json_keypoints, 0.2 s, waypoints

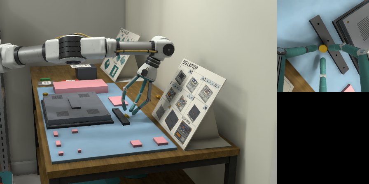R 649 -393 48, -43 1 -90, -44 87 22, 30, tips 0 -21 199, 19 11 200, -19 11 199. Base. Camera 228 -1886 553, 28 92 -27, 96 -29 1
{"arm": {"points": [701.1, -393.7, 156.0, 660.2, -414.5, 42.4, 638.1, -371.0, 53.3], "thumb": [0.0, -21.2, 199.4], "index": [18.7, 10.5, 199.6], "middle": [-18.7, 10.8, 199.4]}, "base": [0.0, 0.0, 0.000]}

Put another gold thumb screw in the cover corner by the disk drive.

{"arm": {"points": [695.6, -392.9, 146.5, 654.7, -414.3, 33.0, 632.3, -371.2, 43.9], "thumb": [0.0, -21.4, 199.5], "index": [18.1, 10.8, 199.7], "middle": [-18.3, 11.1, 199.5]}, "base": [-0.1, -0.4, 0.000]}
